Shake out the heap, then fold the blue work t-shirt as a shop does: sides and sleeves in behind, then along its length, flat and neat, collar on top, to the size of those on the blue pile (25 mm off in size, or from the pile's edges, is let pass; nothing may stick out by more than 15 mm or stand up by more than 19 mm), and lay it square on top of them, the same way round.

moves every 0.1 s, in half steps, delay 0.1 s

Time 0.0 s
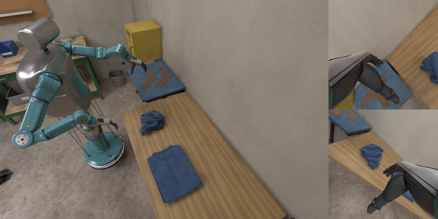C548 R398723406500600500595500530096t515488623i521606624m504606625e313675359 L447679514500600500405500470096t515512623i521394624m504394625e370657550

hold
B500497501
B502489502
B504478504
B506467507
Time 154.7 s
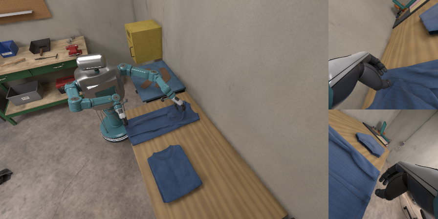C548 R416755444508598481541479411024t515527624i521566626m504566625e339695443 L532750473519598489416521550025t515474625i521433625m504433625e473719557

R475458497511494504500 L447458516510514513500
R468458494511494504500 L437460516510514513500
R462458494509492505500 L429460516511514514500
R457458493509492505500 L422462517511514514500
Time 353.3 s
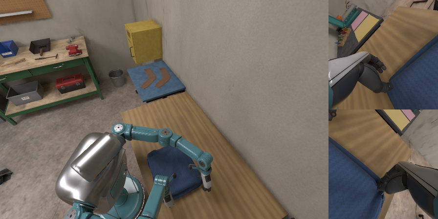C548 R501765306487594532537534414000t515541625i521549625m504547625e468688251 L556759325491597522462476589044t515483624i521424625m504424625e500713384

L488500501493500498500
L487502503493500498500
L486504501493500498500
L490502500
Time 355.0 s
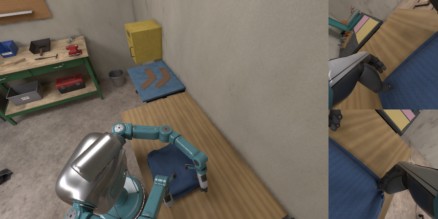C548 R501765306487594532537534413000t515541625i521549625m504547625e468688251 L553765325493598516462482591044t515483624i521424625m504424625e500719392

hold
L500500500
Lt501499500
Lt500493500i500505500m500505500
L500500503504500502500t500494500
L498502504508500504500t500495500i500505500
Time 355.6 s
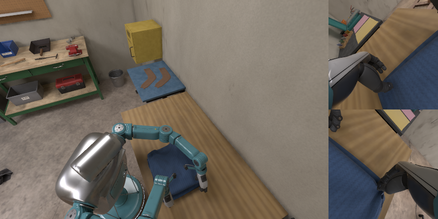C548 R501765306487594532537534413000t515541625i521549625m504547625e468688251 L553765326493598517462481590037t515479625i521427625m505427625e500719391

L498502504511500504500t500495500i500505500m500505500
L498502504511500504500t500495500i500505500
L498500504510500503500t500495500i500505500m500505500
L498500504508500504500t500495500i500505500m500505500
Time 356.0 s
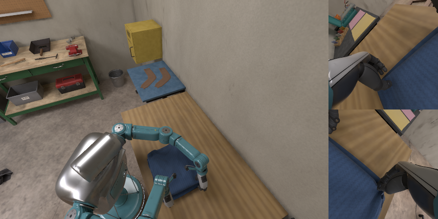C548 R501765306487594532537534413000t515541625i521549625m504547625e468688251 L552766327490596525462473589027t515474625i521433625m505433625e500718388

L500500503508500504500t500495500i500505500m500505500
L498502504511500504500t500495500i500505500m500505500
L498500504510500503500t500495500i500505500m500505500
L498500504508500504500t500494500i500505500m500505500
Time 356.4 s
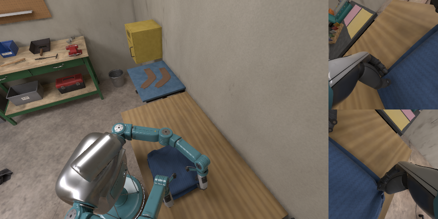C548 R501765306487594532537534413000t515541625i521549625m504547625e468688251 L552765328487594531463466587015t515469625i521439626m505439625e500716384

L500500503508500504500t500494500i500506500m500505500
L498500501511500504500t500494500i500506500m500505500
L500500503511500504500t500493500i500506500m500505500
L500502503510500503500t500493499i500507499m500505500
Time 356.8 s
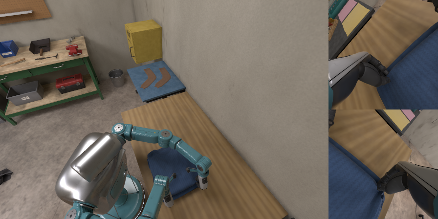C548 R501765306487594532537534413000t515541625i521549625m504547625e468688251 L551765329484591537465459584004t515464625i522445626m505444626e499715378

L500502503510500503500t500492499i500508498m500506499
L500500503507500502500t500491499m500506499
L500500500504500502500t500496499i499503499m500507499
hold
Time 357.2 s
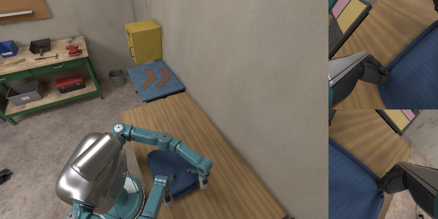C548 R501765306487594532537534413000t515541625i521549625m504547625e468688251 L551765329482589542465455582000t514463626i522448626m504447627e498714374

Lt502480493i498511496m500506496
Lt504465485i497520491m500510494
Lt506455475i497527485m501513491
hold
